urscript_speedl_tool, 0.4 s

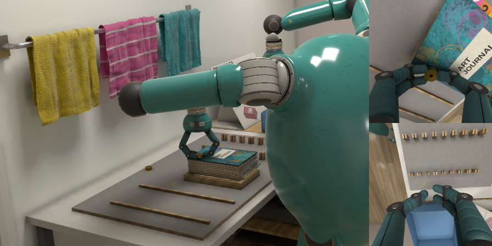R 299 430 1959, -1 100 -1, -84 0 54, 8, tips 0 -13 145, 12 13 147, -12 12 146. L 6 565 1658, -1 100 -1, 100 1 -7, 15, tips 0 19 130, 12 -13 130, -12 -13 130. Base. Camera 655, -2 26 97, 100 7 0

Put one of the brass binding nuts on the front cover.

speedl(in_tool([0.000, 0.000, 0.000, 0.00, 0.00, 0.00]), a=5) # right
rq_move(237) # right
set_thumb([0.000, 0.000, 0.000]) # right
set_index([0.000, 0.000, 0.000]) # right
set_middle([0.000, 0.000, 0.000]) # right
speedl(in_tool([0.002, -0.001, 0.003, 0.01, -0.01, 1.71]), a=5) # left
rq_move(255) # left
set_thumb([0.000, 0.000, 0.000]) # left
set_index([0.000, 0.000, 0.000]) # left
set_middle([0.000, 0.000, 0.000]) # left
set_base([0.000, 0.000, 0.000])
